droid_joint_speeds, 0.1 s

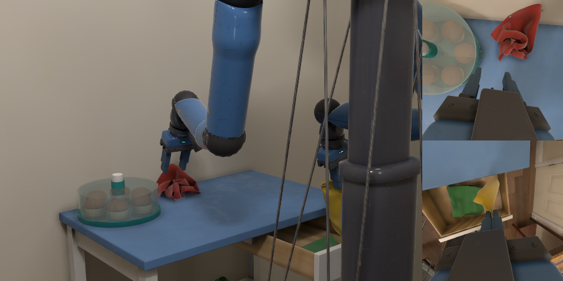R joints -18 -36 130 -16 -96 13, 226 -234 916, 6 -27 -96, 4 -96 28, 5. L joints -16 13 90 -5 -79 11, 594 91 949, 42 -3 -91, -9 -100 -1, 50. Torso joints 794. Base. Camera -984 1012 1401, 81 -55 -20, -56 -83 -3

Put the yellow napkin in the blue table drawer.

[-0.09, 0.13, -0.41, 0.02, 0.07, 0.15, 0.95, 0.00, 0.00, 0.00, 0.00, 0.00, 0.00, 0.47, 0.000, 0.000, 0.000, 0.00]
